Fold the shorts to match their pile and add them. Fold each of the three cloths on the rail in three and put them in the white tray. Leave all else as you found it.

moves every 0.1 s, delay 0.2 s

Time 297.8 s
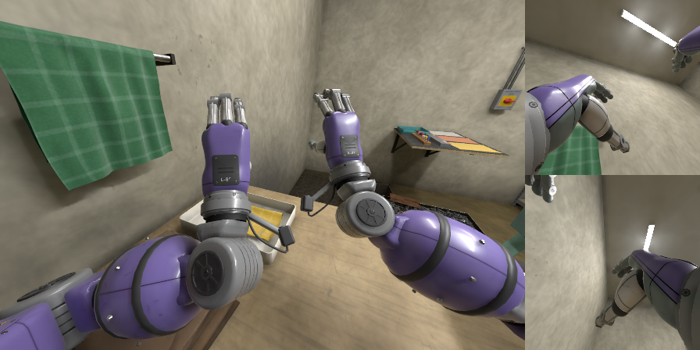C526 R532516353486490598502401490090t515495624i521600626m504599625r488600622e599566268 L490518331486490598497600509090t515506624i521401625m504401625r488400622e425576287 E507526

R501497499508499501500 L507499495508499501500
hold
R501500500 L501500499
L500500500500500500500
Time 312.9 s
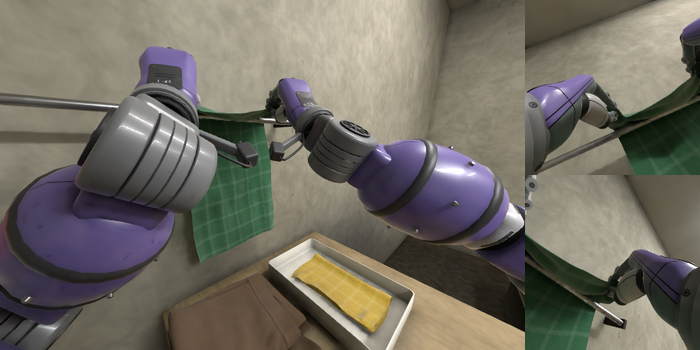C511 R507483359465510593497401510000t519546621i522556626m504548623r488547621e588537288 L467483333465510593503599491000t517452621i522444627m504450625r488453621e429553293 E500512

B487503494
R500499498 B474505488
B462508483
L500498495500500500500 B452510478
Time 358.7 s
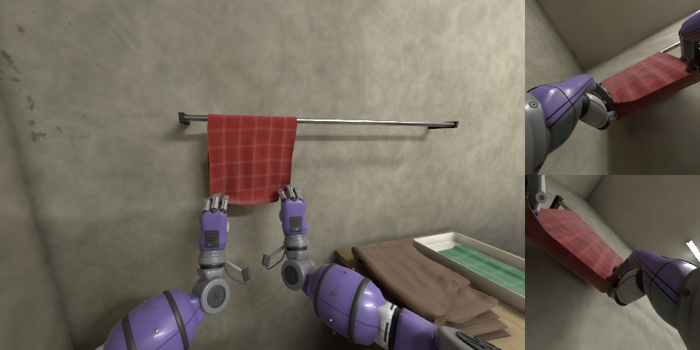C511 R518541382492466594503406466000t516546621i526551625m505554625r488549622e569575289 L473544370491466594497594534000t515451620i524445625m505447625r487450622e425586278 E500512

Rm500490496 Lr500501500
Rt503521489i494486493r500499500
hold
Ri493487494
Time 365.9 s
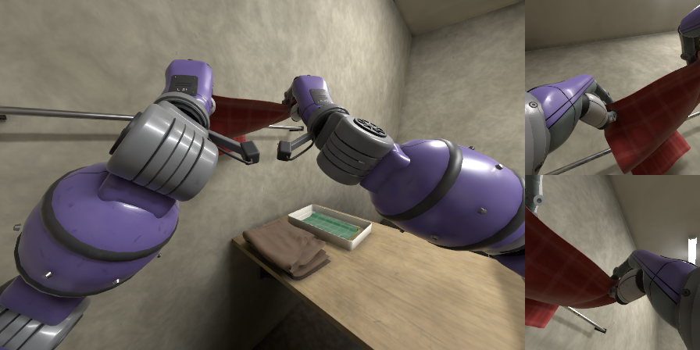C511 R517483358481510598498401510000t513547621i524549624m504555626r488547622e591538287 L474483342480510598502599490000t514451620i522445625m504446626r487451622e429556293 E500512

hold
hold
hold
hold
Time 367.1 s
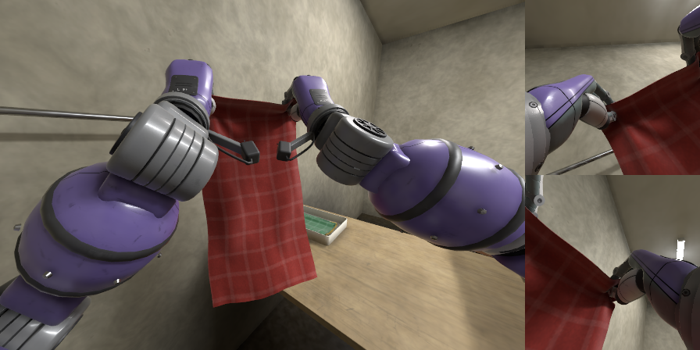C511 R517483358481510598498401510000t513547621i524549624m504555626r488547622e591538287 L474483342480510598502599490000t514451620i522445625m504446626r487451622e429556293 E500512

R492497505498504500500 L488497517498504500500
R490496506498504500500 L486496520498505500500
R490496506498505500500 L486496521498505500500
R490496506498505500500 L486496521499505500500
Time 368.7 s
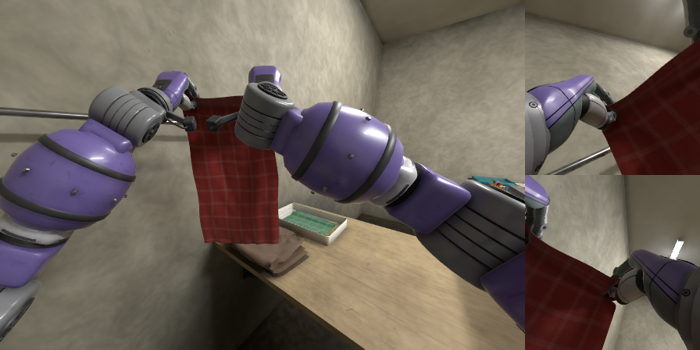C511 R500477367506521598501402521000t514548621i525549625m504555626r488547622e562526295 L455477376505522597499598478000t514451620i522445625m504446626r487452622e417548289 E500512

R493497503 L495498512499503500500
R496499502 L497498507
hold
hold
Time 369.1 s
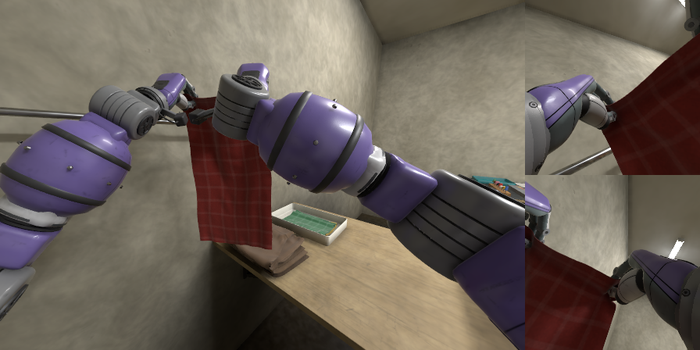C511 R495476369511524596503403524000t514548621i525549625m504555626r488547622e554523296 L452476383511524596497597476000t514451620i522445625m504446626r487452622e417543289 E500512

hold
hold
hold
R501500500500501500500 B502500499
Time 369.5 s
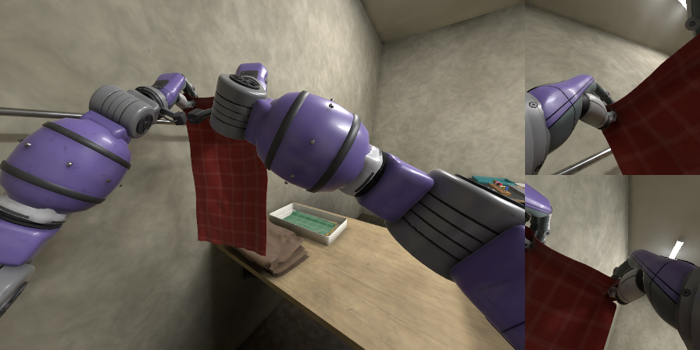C511 R495476369511524596503403524000t514548621i525549625m504555626r488547622e554523296 L452476383511524596497597476000t514451620i522445625m504446626r487452622e417543289 E500512

B507500496
B516500491
B526499484
B536499478
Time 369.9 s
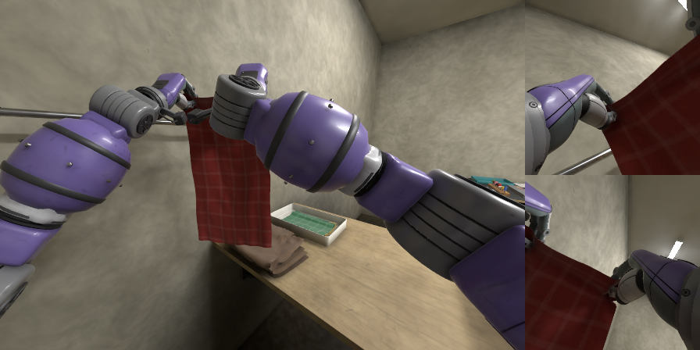C511 R495476369512524596503403524000t514548621i525549625m504555626r488547622e554523296 L452476383511524596497597476000t514451620i522445625m504446626r487452622e417543289 E500512

B545498473
B553498469
B559497465
B564497461
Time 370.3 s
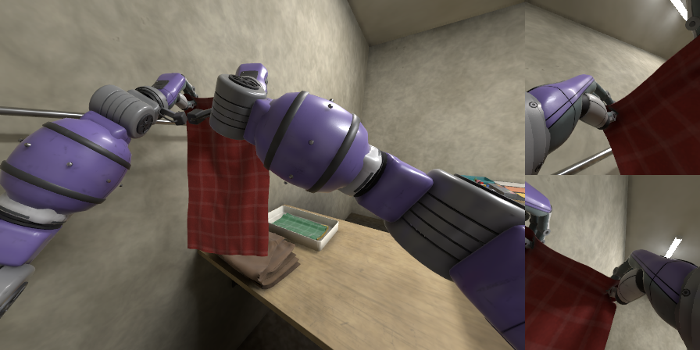C511 R495476369512524596503403524000t514548621i525549625m504555626r488547622e554523296 L452476383511524596497597476000t514451620i522445625m504446626r487452622e417543289 E500512

B566497459
B569497457
B569496458
B570496458
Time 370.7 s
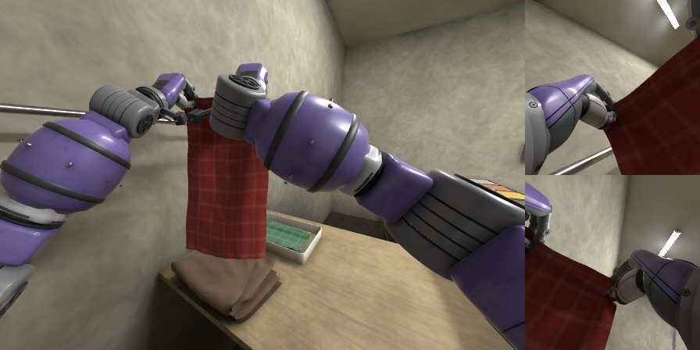C511 R495476369512524596503403524000t514548621i525549625m504555626r488547622e554523296 L452476383511524596497597476000t514451620i522445625m504446626r487452622e417543289 E500512

B567497460
B564497461
B560497463
B553497467
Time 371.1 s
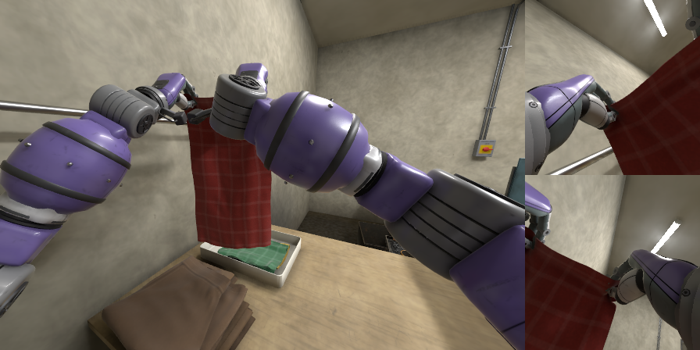C512 R495476369511524596503403524000t514548621i525549625m504554626r488547622e554523295 L452476383511524596497597476000t514451620i522445625m504446626r487452622e417543288 E500512

B547498471
B538499477
B529500483
B520500488
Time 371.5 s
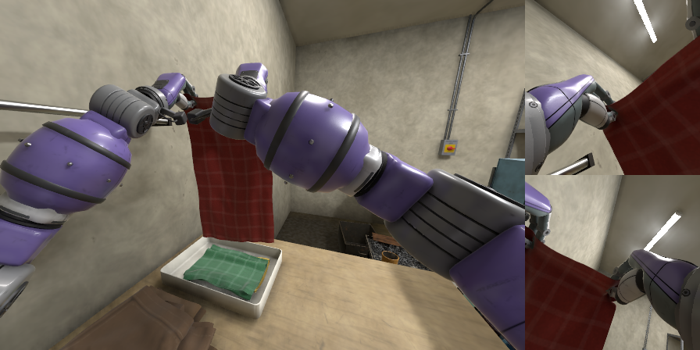C512 R495476369511524596503403524000t514548621i525549625m504554626r488547622e554523295 L452476383511524596497597476000t514451620i522445625m504446626r487452622e417543288 E500512

B510500494
hold
hold
hold
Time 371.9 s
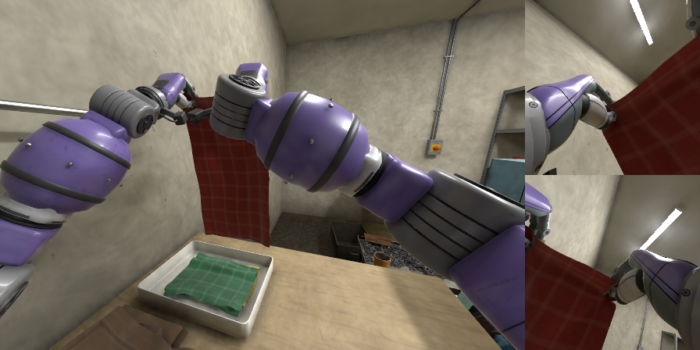C512 R495476369511524596503403524000t514548621i525549625m504554626r488547622e554523295 L452476383511524596497597476000t514451620i522445625m504446626r487452622e417543288 E500512

hold
hold
hold
hold
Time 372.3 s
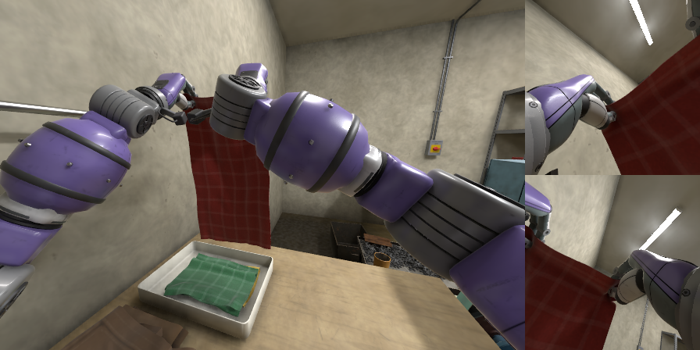C511 R495476369512524596503403524000t514548621i525549625m504554626r488547622e554523296 L452476383511524596497597476000t514451620i522445625m504446626r487452622e417543289 E500512

hold
hold
E506512
L500500500 E516534
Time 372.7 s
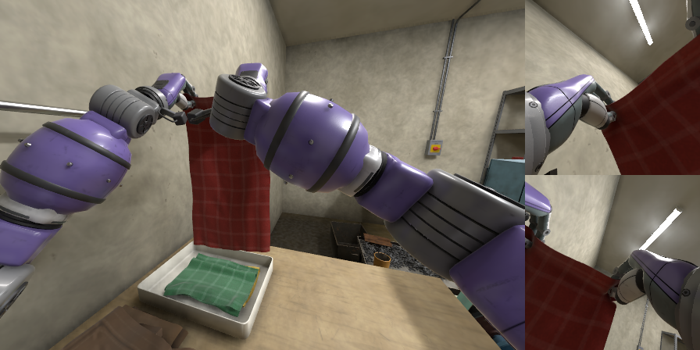C511 R495476369512524596503403524000t514548621i525549625m504554626r488547622e554523296 L452476383511524596497597476000t514451620i522445625m504446626r487452622e417543289 E500512

E526554
E527557
E519540
R500500500
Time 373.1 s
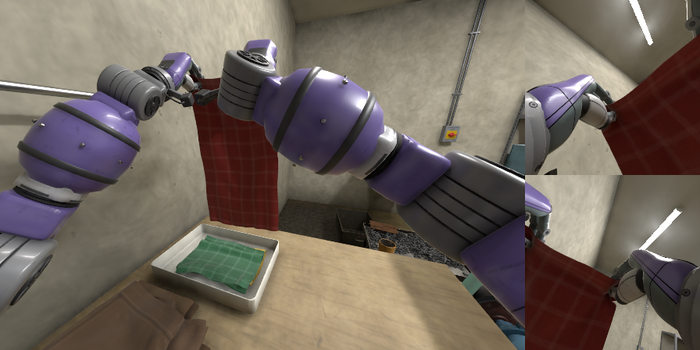C518 R503473369516524596504403524000t514548621i525549625m504554626r488547622e557520293 L460473386516524596496597476000t514451620i522445625m504446626r487452622e420541293 E503518

hold
hold
hold
hold
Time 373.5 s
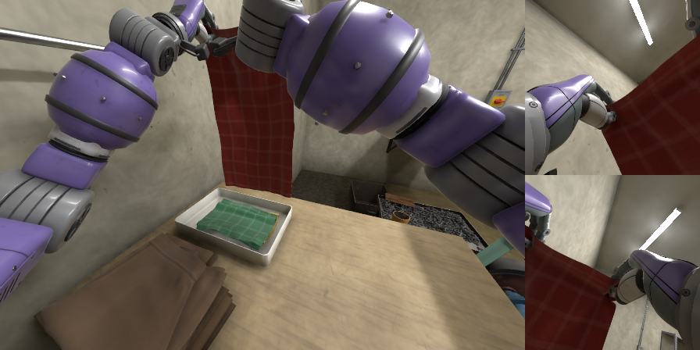C526 R512470369523524594506403523000t514548621i525549625m504554626r488547622e561517289 L470470388522524594494597476000t514451620i522445625m504446626r487452622e425537298 E507526

hold
hold
hold
hold
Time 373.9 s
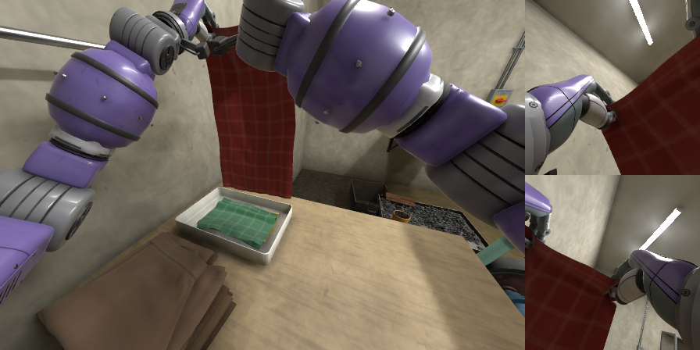C526 R512470369523524594506403523000t514548621i525549625m504554626r488547622e561517289 L470470388523524594494597476000t514451620i522445625m504446626r487452622e425537298 E507526

hold
hold
hold
hold
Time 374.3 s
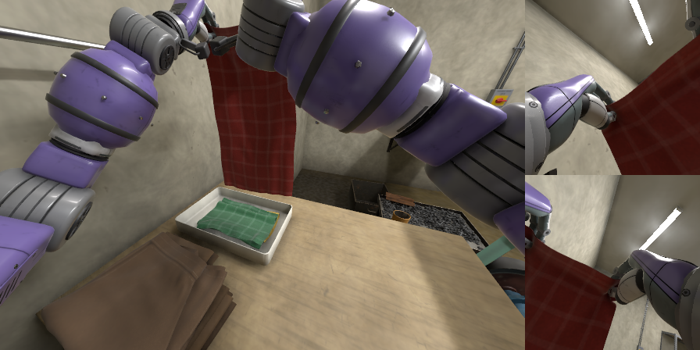C526 R512470369523524594506403523000t514548621i525549625m504554626r488547622e561517289 L470470388523524594494597476000t514451620i522445625m504446626r487452622e425537298 E507526

hold
hold
hold
hold
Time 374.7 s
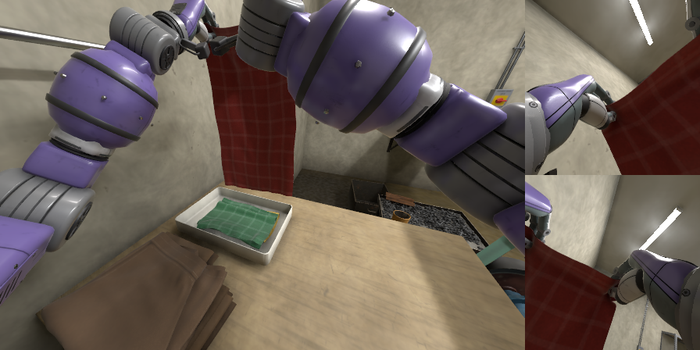C526 R512470369523524594506403523000t514548621i525549625m504554626r488547622e561517289 L470470388523524594494597476000t514451620i522445625m504446626r487452622e425537298 E507526

hold
hold
hold
hold
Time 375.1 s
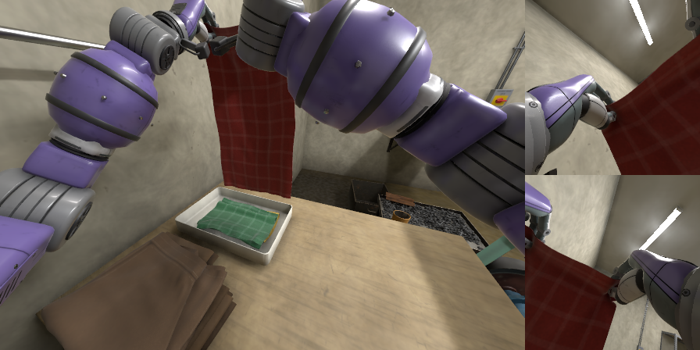C526 R512470369523524594506403523000t514548621i525549625m504554626r488547622e561517289 L470470388523524594494597476000t514451620i522445625m504446626r487452622e425537298 E507526

hold
hold
hold
hold
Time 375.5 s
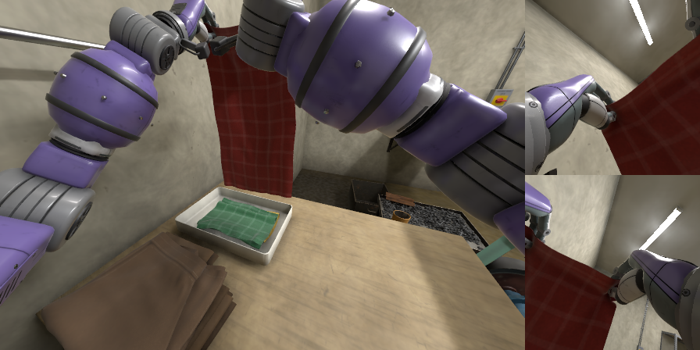C526 R512470369523524594506403523000t514548621i525549625m504554626r488547622e561517289 L470470388523524594494597476000t514451620i522445625m504446626r487452622e425537298 E507526

hold
hold
hold
R498502503 L497501503
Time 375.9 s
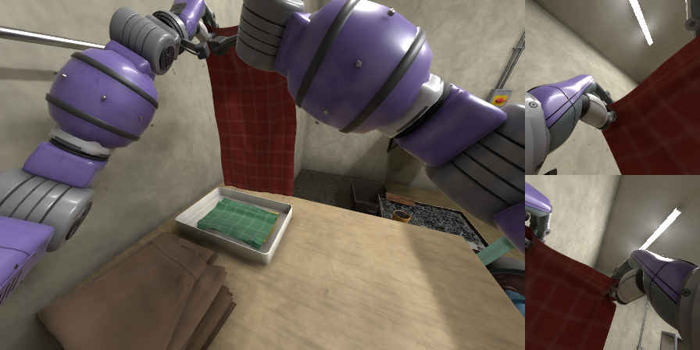C526 R512470369523524594506403523000t514548621i525549625m504554626r488547622e561517289 L470470388523524594494597476000t514451620i522445625m504446626r487452622e425537298 E507526

R495504506499500500500 L495503507499500500500
R492507510 L492506511
R491509512499500500500 L490507512499500500500
R490512513498499501500 L490509513498499501500
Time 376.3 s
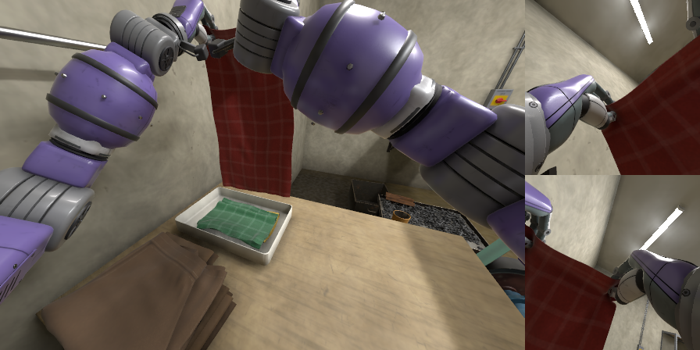C526 R510471371523525594506403524000t514548621i525549625m504554626r488547622e560518290 L469471390522525594494597476000t514451620i522445625m504446626r487452622e425537298 E507526

R491512512 L491510513
R494513512 L493511513499500500500
R495513511498500500500 L494513512498500500500
R498514509 L497513510
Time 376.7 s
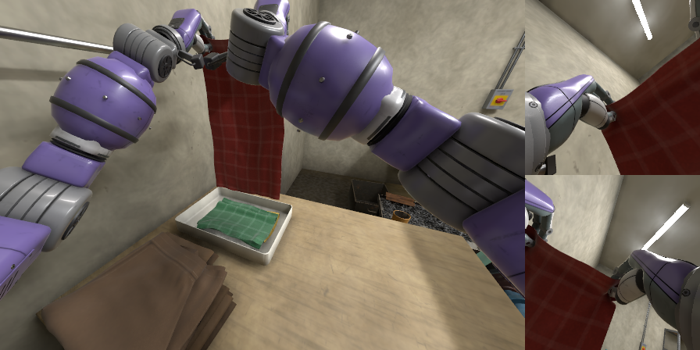C526 R507476377522527594506404526000t514548621i525549625m504554626r488547622e555519291 L465475396522527594494596474000t514451620i522445625m504446626r487452622e424537298 E507526

R500514508498499501500 L500513509498499500500
R502515507498499501500 L502514508498500500500
R503516506497500501500e504505500 L503516508497500501500
R503516506497500500500 L502516507497500501500
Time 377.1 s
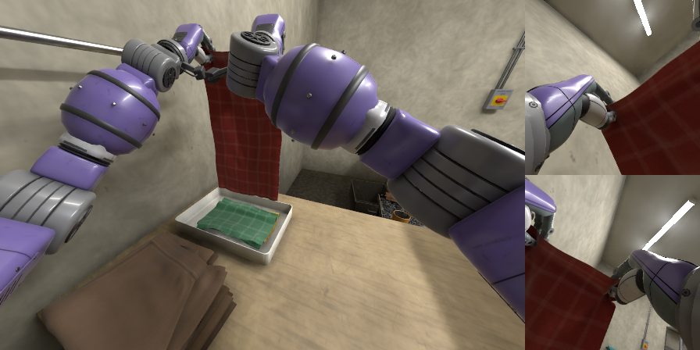C526 R506482381521530593507404529000t514548621i525549625m504554626r488547622e553522291 L464481400521530593494595471000t514451620i522445625m504446626r487452622e425538298 E507526

R503515505497500500500 L502515506
R503514504 L502514505498500500500
R502510503499500501500 L502511504
L501505502
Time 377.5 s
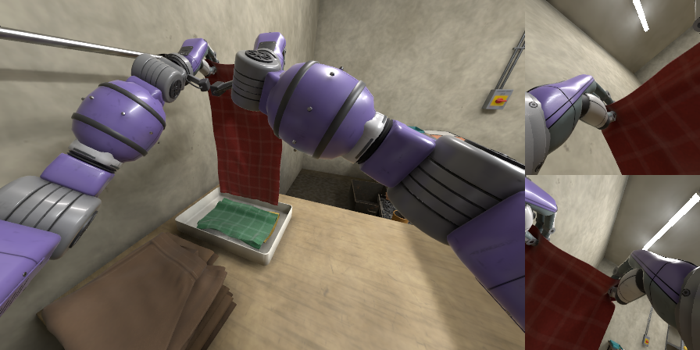C526 R507490383521533592507406533000t514548621i525550625m504554626r488547622e554525292 L465488403521533592493594468000t514451620i522445625m504446626r487452622e425541299 E507526

hold
R500500499
hold
hold
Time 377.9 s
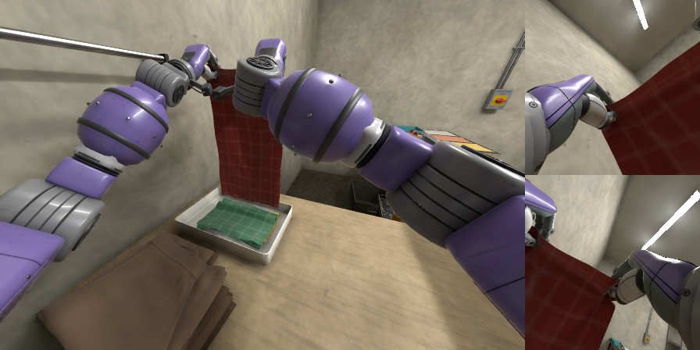C526 R507491384521534592508406533000t514548621i525550625m504554626r488547622e554526292 L466490403521534592493594467000t514451620i522445625m504446626r487452622e426542299 E507526

hold
hold
hold
hold
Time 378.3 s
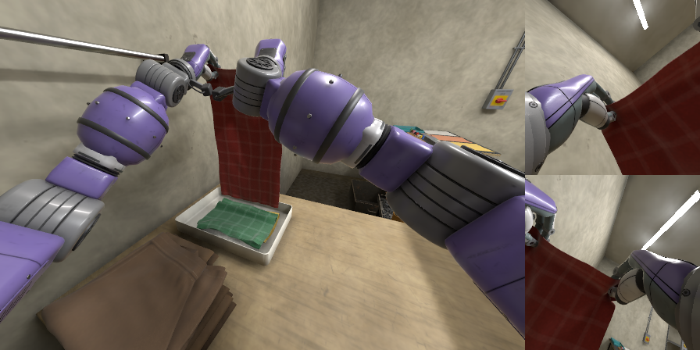C526 R507491384521534592508406533000t514548621i525550625m504554626r488547622e554526292 L466490403521534592493594467000t514451620i522445625m504446626r487452622e426542299 E507526

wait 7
R500503499499500500500 L499504500499500501500
R500507499 L499507499
R499510497499500500500 L498510497499500500500
R499511495498500500500 L498511495498500500500
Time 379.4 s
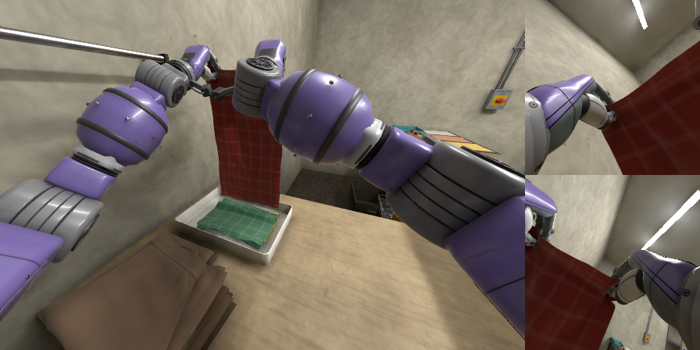C526 R507492383520535592508406534000t514548621i525550625m504555626r488547622e554527292 L466491403520535592492594466000t514451620i522445625m504446626r487452622e426542299 E507526

R497509491 L496509491
R495506488498500500500 L494506488498500501500
R493505485e502499500 L493505485
R493504483498500501500 L492504483498500500500
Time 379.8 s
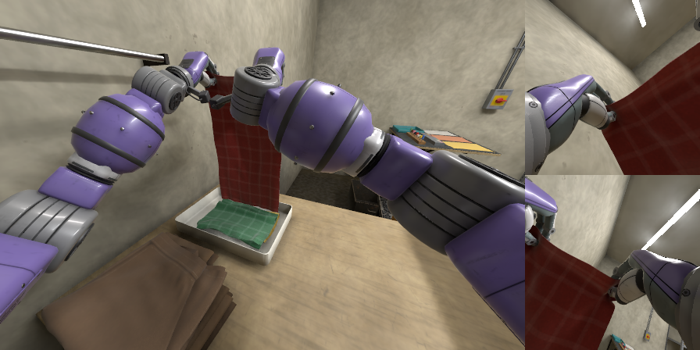C526 R506496380520536591508407536000t514548621i525550625m504555626r488547622e556529292 L464495400520537591492593464000t514451620i522445625m504446626r487452622e423545297 E507526

R493504483 L492505483
R493505484498500501500 L492505484498500500500
R493507486498501500500 L493507485498500501500
R494508486497501500500 L493508486497501501500e483502490
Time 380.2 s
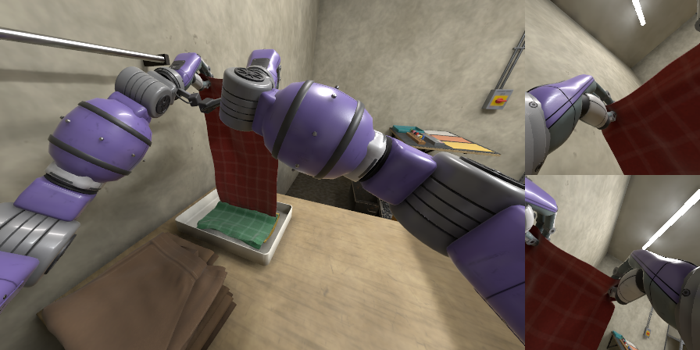C526 R503499374520539590509408538000t514548621i525550625m504555626r488547622e556530292 L461497393520539590492592462000t514451620i522445625m504446626r487452622e417549294 E507526

R494509486497500500500 L493509486e483502490
R494508487498500501500 L493509486497500501500
R495509487498500501500e500502500 L494509487
R495510488497500500500e500501500 L494510488497500500500
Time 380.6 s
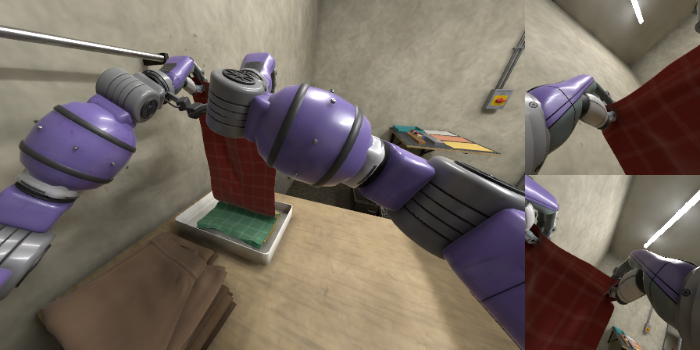C526 R500502368520542589509409541000t514548621i525550625m504555626r488547622e556531292 L459500387520542589491591459000t514451620i522445625m504446626r487452622e411550290 E507526

R495510489497500500500e500502500 L494511488497500500500
R495511489497500501500 L495512488497500501500
R496512489497499501500 L495511489497499501500
R496512489496499501500 L495512490496499501500
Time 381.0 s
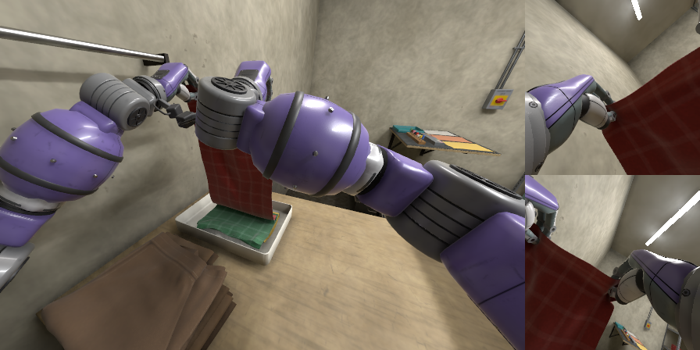C526 R498506363520545587510411544000t514548621i525550625m504555626r488547622e556532292 L456505382519545587490589456000t514451620i522445625m504446626r487452622e406552286 E507526

R496512490496499501500 L495513490496499501500
R496513490497499500500 L495514490496499501500
R496514491497499500500 L495514490497499501500
R497514493496499501500 L496514491497499501500
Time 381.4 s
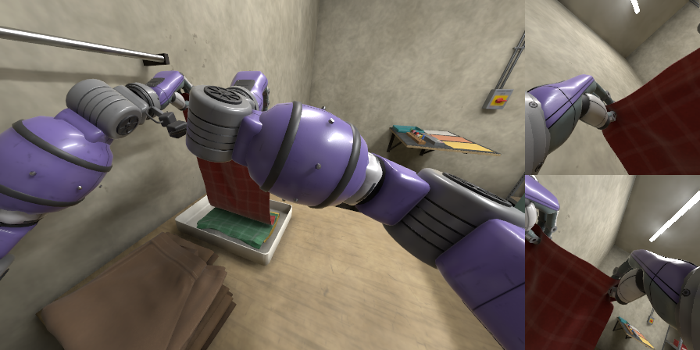C526 R496512358517550585510413549000t514548621i525550625m504555626r488547622e555535293 L454510377517550585490587451000t514451620i522445625m504446626r487452622e402553282 E507526

R497514493496499501500 L496515493496499500500
R498514494496499500500e501504500 L497515494496499500500
R498515495497499500500e501504500 L498515495496499501500
R499515496497500501500e500506500 L498516495496499501500
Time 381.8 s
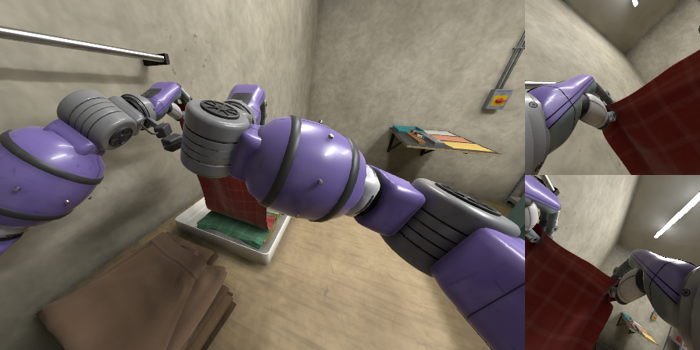C526 R494518355516554583510416553000t514548621i525550625m504555626r488547622e555538293 L453516374516554583490584447000t514451620i522445625m504446626r487452622e399555279 E507526

R499516496497500501500e500508500 L498516496
R498516496497499501500e502509499 L497516496497500500500t505482491
R499516497496499500500e501508499 L498517496496500501500
R500515497497499500500e502508499 L499515497497499501500
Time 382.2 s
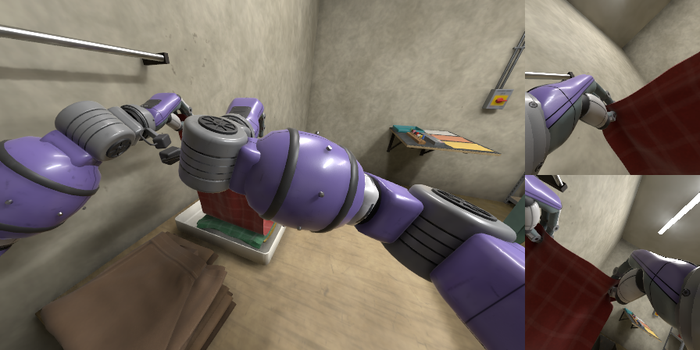C526 R493524353515558580511418557000t514548621i525550625m504555626r488547622e555540293 L452523371515558581490582443000t514451620i522445625m504446626r487452622e397557276 E507526

R500513498497500500500e500506500 L499514499497499501500
R500508499 L499509500
R500504500 L499505499499500500500
hold
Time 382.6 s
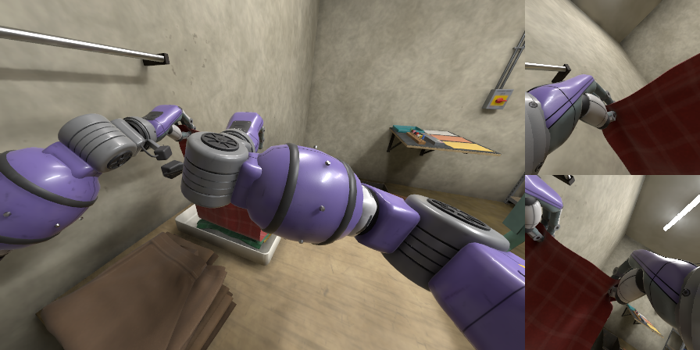C526 R493530352514561578510421560000t514548621i525550625m504555626r488547622e556544292 L451529370513561578489579440000t514450620i522445625m504446626r487452622e395558274 E507526

hold
R500500500
hold
hold
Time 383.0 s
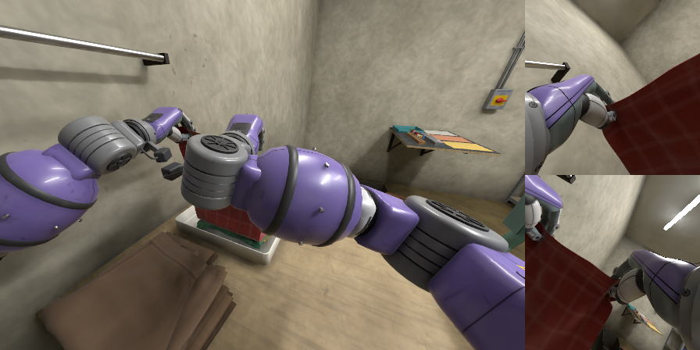C526 R493531352514561578510421560000t514548621i525550625m504555626r488547622e556544292 L451530370513561578490579439000t514450620i522445625m504446626r487452622e395558273 E507526

hold
hold
hold
hold
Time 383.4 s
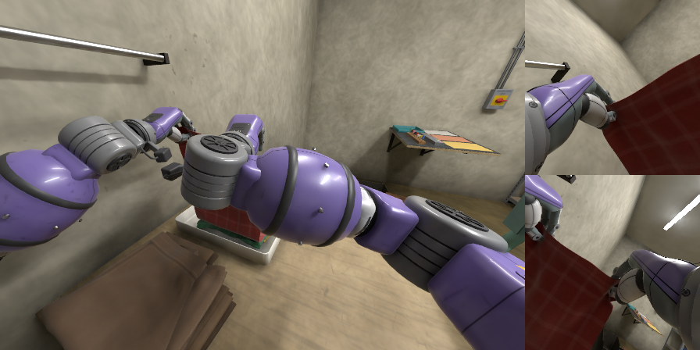C526 R493531352514561578510421561000t514548621i525550625m504555626r488547622e556545292 L451530370513562578489579439000t514450620i522445625m504446626r487452622e395558273 E507526

hold
hold
hold
hold
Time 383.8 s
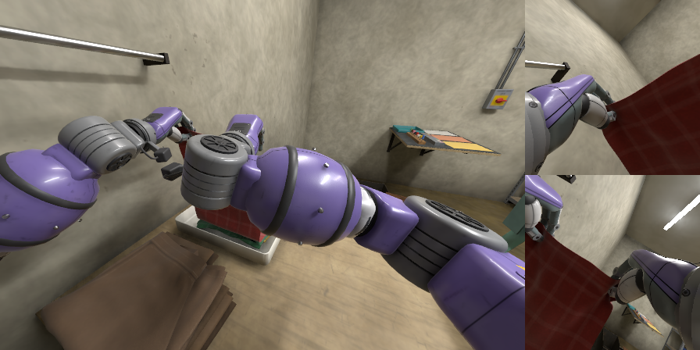C526 R493531352514561578510421561000t514548621i525550625m504555626r488547622e556545292 L451530370513562578489579439000t514450620i522445625m504446626r487452622e395558273 E507526

R502500503 L501500504
R503501506 L503501507
R505503510 L504503511
R506504512 L505504513
R507506514499500501500 L506506514499500500500
R507508514 L506508513
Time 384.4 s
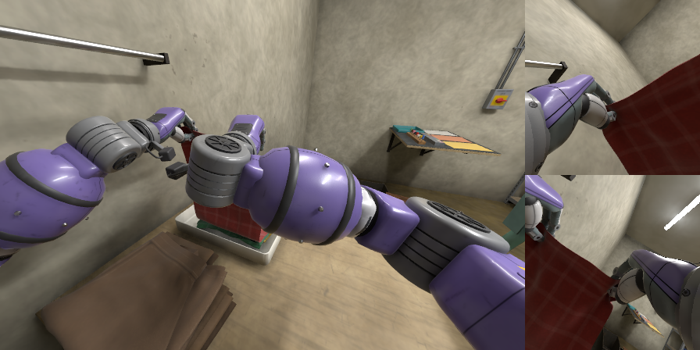C526 R494532354514561578510421561000t514548621i525550625m504555626r488547622e557545292 L452530373513562578489579439000t514450620i522445625m504446626r487452622e397559275 E507526

R507509513499500500500 L505510513499501500500
R506510513499501500500 L505511513499501500500
R506512513499501500500e503502499 L505511513
R506512512499500500500 L505512512499500501500
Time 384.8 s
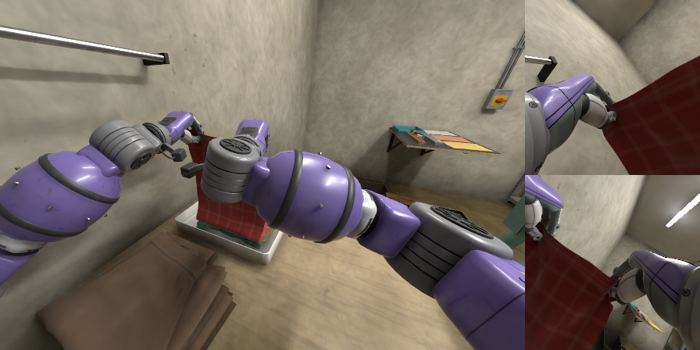C526 R496535360514563577511422562000t514548621i525550625m504555626r488547622e558547292 L455534378514563577489578438000t514450620i522445625m504446626r487452622e401561278 E507526

R506512512498500500500 L505513512498501501500
R506512513498501501500 L505512512498501500500
R506511512 L505511512
R506511512499501500500 L505511512498500500500
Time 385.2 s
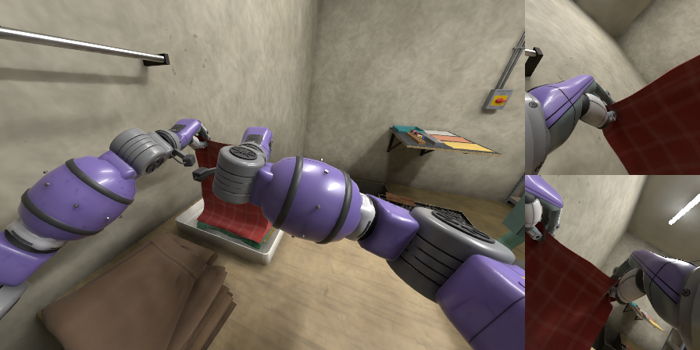C526 R499541365514564575511423563000t514548621i525550625m504555626r488547622e559549291 L457539383514564575488577437000t514450620i522445625m504446626r487452622e404562281 E507526

R507512512498501500500 L505512512498501501500
R506512512498500500500 L505511512e505498505
R506512512498500501500 L504512512498501500500e506499505
R505511511 L504511511m501512494e507500505
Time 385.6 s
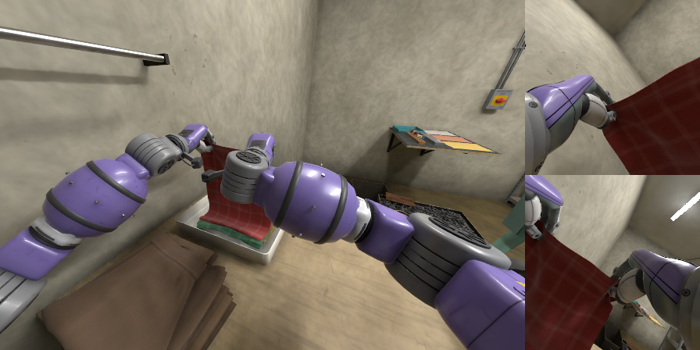C526 R501546370515566574513425565000t514548621i525550625m504555626r488547622e559551291 L459544388514566573487575435000t514450620i522445625m504446626r487452622e407563283 E507526

R504508508499501500500 L503509508499500500500
R503506506 L502506505
R502503503 L501503503
hold
